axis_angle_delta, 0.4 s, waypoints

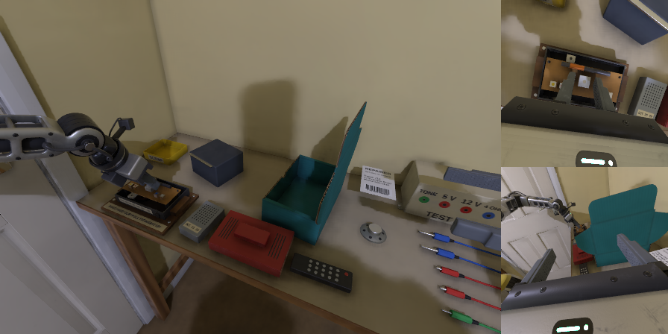R 445 -113 228, 8 99 -9, 100 -8 -2, 110. L 414 472 65, 47 1 -88, 3 -100 0, 33. Base. Head 26 36. Camera 119 39 445, 73 36 -59, 44 -90 0

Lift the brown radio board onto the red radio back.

right position: 0.0 0.0 0.0
left position: 0.0 -0.1 -0.8; rotation: 0.18 -0.98 -0.10 0.1
base: 0.0 0.0 0.0
